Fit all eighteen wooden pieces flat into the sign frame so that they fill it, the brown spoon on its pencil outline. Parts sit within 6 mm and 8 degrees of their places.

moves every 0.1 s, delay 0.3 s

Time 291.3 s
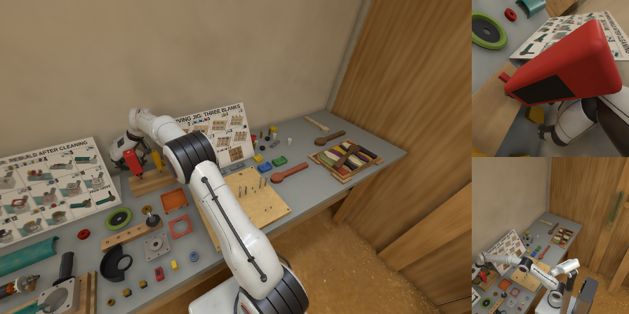C541 R378654413495594533407508464034t521528676i522605678m509561606r486557594l470555585e474569330

R501505499
R501505499
R502505499
R502504500
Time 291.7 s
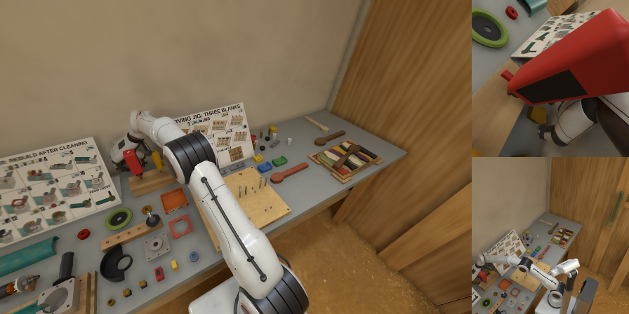C541 R377657413495594533407507464034t521528676i522605678m509561606r486557594l470555585e474570330

R501504500
R501505500
R501505499
R501504499
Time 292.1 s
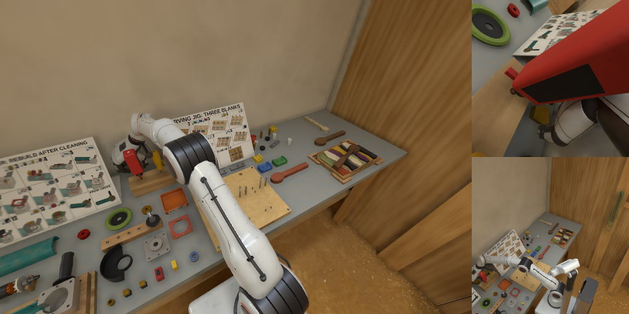C541 R378659413495594533407508464034t521528676i522605678m509561606r486557594l470555585e474570331

R501504499
R502504500
R502505500
R501504500
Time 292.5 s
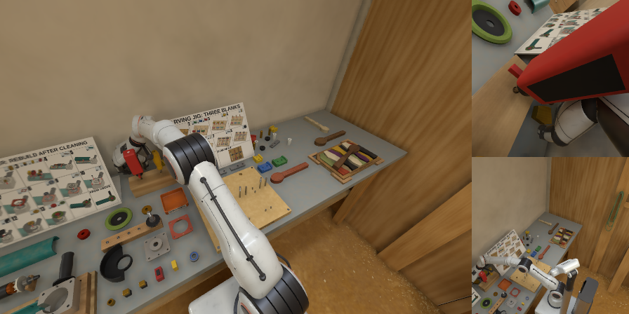C541 R377662413495594533407507464034t521528676i522605678m509561606r486557594l470555585e473571331

hold
hold
hold
Ri500499500
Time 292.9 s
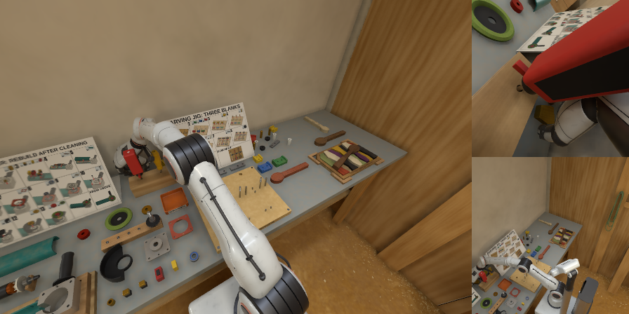C541 R377664413495594533407508464034t521528676i522605678m509561606r486557594l470555585e473571331

Rt500505500i500494500
hold
Rt500505500i499494500
Rt500504500i499494500
Rt500503500i500494500
Rt500499500i500497499
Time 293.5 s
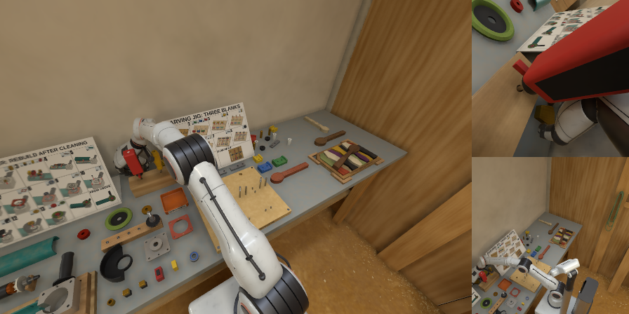C541 R377664413495594533407508464027t521533676i522600678m509561606r486557594l470555585e473571331

Rt501504499i501494498m500500499r500500499l500500499
Rt501509498i501491498m500500496r500500496l500500496
Rt501512498i501489498m500499495l501500496
Rm500500495r500500496l501501496
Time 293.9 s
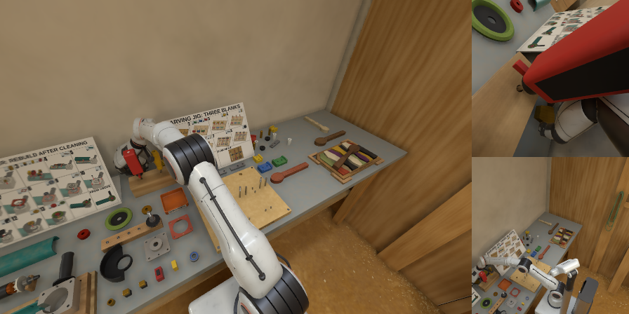C541 R377664413494594533407507464025t521533677i521597678m509561606r486557594l470555585e473571331

Rt500512498m500500495r500500496l501501496
Rt500511498m500500495r499500496
Ri501489497m500500496r499501496l500501497
Rm500500496r500501496l500501497
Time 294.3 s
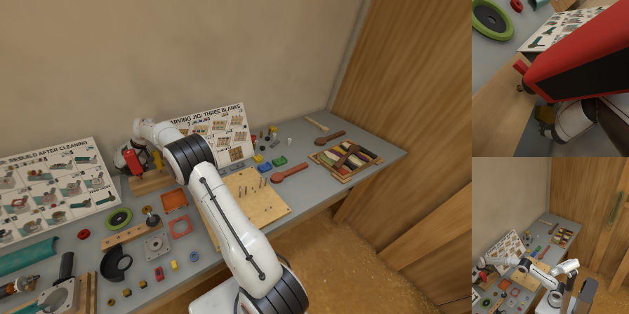C541 R377664413495594533407507464023t522535676i521596678m509561600r486557589l470556580e473571331

Rm500500496r500501496l500501497
R502496499m500501496r500501496l500501497
R502493499
R502487500m500502498r499502498l500501498
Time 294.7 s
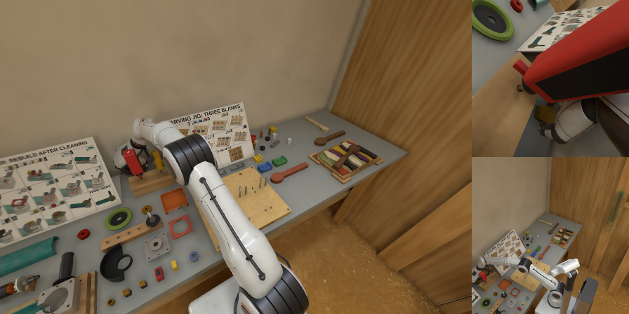C541 R377664413495594533407507464022t522535676i521596678m509561594r486558584l470557576e473571331

R502481500
R502475499
R502472499m500501499r500502499l500501500
R503468499
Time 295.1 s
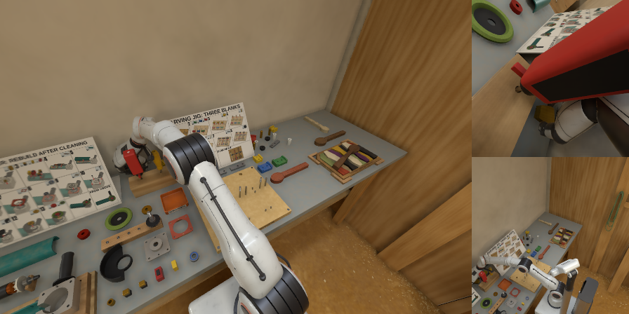C541 R378661413494594533407507464023t522535676i521596678m509563590r486559580l469559573e474570330

R503464499
R504460499
R505458499
R507454500
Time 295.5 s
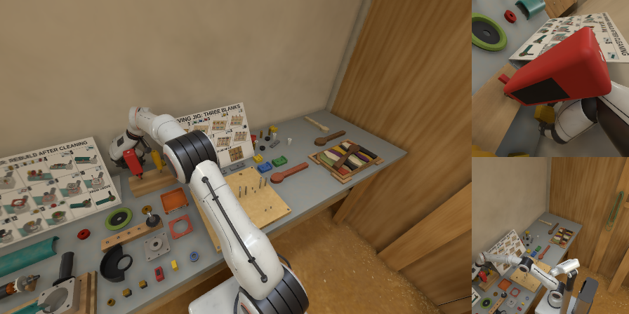C541 R378648413494594534407507464024t522535676i521596678m509564589r486561579l468560572e476566329

R508451499
R508449499
R509448499
R514450497
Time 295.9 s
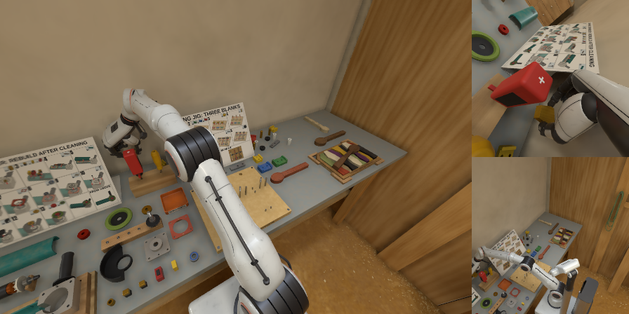C541 R380630413494594534407507464024t522535676i521596678m509564589r486561579l468560572e478563327

R521454494499501500500
R531465491500503500500
R540480487500504499500
R546493484499503499500
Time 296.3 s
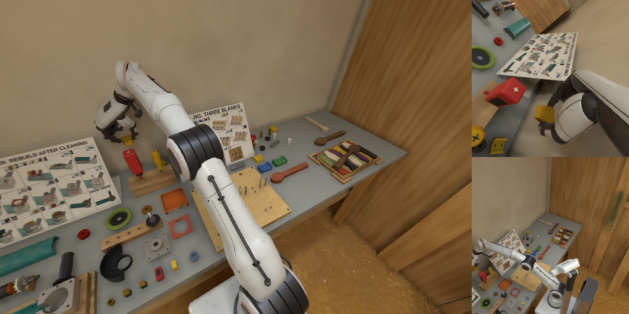C541 R385608412494594534407507463024t522535676i521596678m509564589r486561579l468560572e481560325

R553500483499504500500
R558504481499505500500
R562506480499506499500
R562508482499507498500
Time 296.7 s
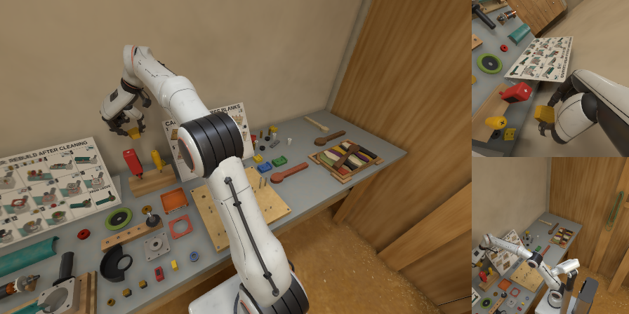C541 R402601406495594534405507468024t522535676i521596678m509564589r486561579l468560572e495545312

R563510485499508498500
R564511486499509499500
R565512488499510499500
R564513490499511498500
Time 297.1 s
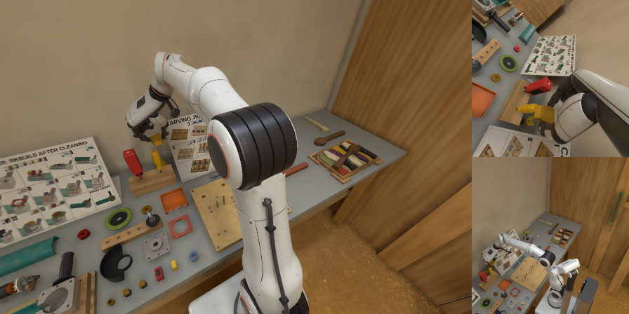C541 R428604398498594534403506478024t522535676i521596678m509564589r486561579l468560572e510536295

R564514492499512498500
R565514493499513498500
R564515494499513498500
R564515495499513498500
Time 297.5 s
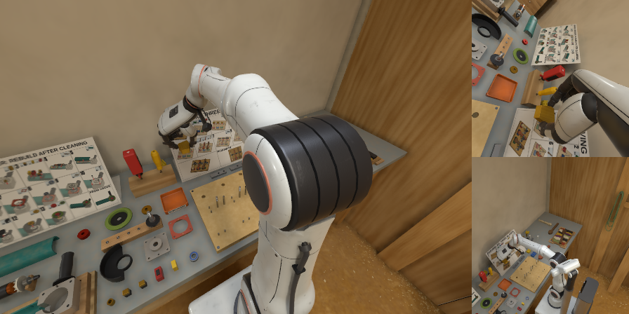C541 R456610393503594534400506493024t522535676i521596678m509564589r486561579l468560572e518533279

R565516495499513498500t499511498i502489498
R564515495499513498500
R565516495499514498500
R565516496499513498500
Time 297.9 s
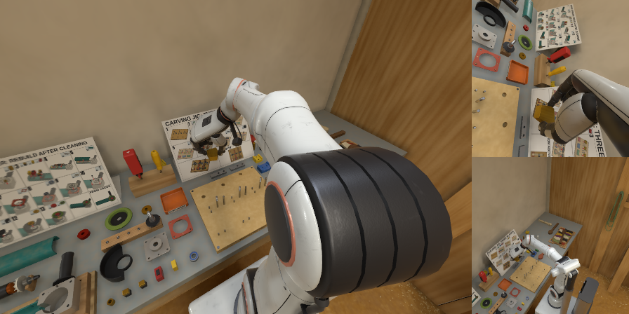C541 R483617390509594533401506512024t522535676i521596678m509564589r486561579l468560572e520533269

R565516498499513498500
R565516500499512498500
R564517501499512498500
R565517503500511497500
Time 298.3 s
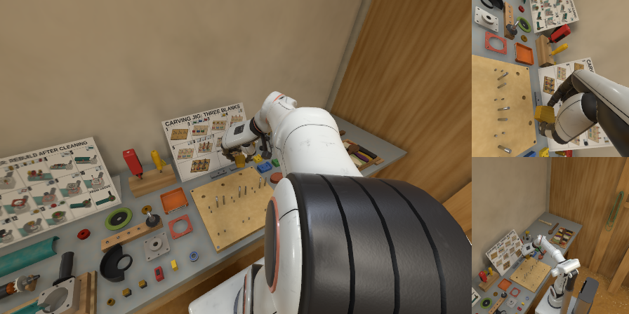C541 R511624388515594530405505531024t520535676i521596678m509564589r486561579l468560572e517533266

R565517505500510497500
R564518508499509498500
R565518510499509498500
R564518512500508498500
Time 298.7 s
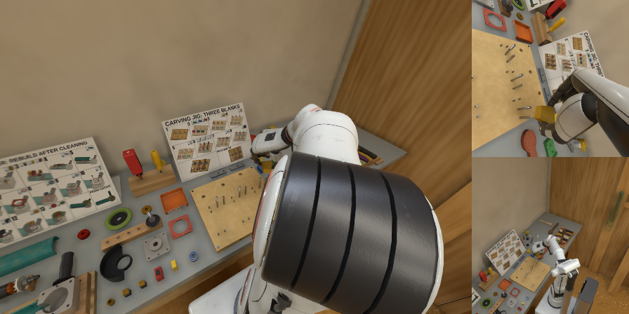C541 R539631388520594527411506546024t520535676i521596678m509564589r486561579l468560572e518533273

R564518513500508498500
R563520514500507498500
R563521515500507498500t502511498
R559524514501506498500
